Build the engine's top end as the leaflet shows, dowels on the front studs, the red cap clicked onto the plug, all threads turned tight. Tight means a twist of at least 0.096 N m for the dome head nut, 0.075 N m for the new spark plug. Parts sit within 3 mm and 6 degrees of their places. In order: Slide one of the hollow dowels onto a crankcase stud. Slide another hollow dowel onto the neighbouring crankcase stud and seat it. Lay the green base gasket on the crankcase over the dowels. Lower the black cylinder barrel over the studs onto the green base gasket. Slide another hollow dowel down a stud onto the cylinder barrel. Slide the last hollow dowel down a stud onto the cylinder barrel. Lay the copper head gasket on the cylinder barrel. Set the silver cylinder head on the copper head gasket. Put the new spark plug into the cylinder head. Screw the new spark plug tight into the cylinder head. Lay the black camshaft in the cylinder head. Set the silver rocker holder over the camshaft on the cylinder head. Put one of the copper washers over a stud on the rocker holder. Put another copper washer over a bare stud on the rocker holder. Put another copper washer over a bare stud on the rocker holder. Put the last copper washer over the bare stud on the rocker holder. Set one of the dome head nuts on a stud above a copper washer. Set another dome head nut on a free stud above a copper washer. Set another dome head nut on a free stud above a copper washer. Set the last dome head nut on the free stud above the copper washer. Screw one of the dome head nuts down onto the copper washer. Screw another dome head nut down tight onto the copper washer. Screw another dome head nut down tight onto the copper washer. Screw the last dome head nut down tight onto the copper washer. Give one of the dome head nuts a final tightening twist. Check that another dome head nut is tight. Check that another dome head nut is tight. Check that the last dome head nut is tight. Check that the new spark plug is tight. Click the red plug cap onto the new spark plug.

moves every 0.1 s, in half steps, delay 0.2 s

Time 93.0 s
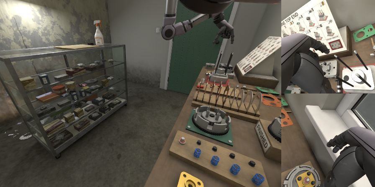C527 R623517315494599509599505509092t515488623i526605624m505584623r485593622l461597606e522481297 L645514477500600500400500507071t515512623i526396624m505456575r489460566l473462560e547499481

Rm500491478r501485462l505473455
Rm500497492r500499484
Rm500500494r500500494l500501490
Rl500501496
R500490500l500501497e500488498 L500490500e500490502
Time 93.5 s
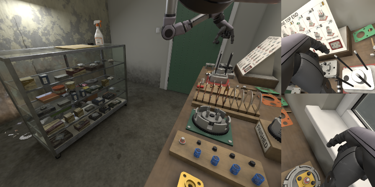C527 R623517315494599509599505509071t515488623i526604624m505543578r489540569l473537564e522481297 L645514477500600500400500507071t515512623i526396624m505456575r489460566l473462560e547499481

R500476500e500474498 L500474500e500474502
R500466500e500464500 L500464500e500462502
R500468500e500466502 L500468500e498466500
R500482500e502480502 L500482500e498478500
hold
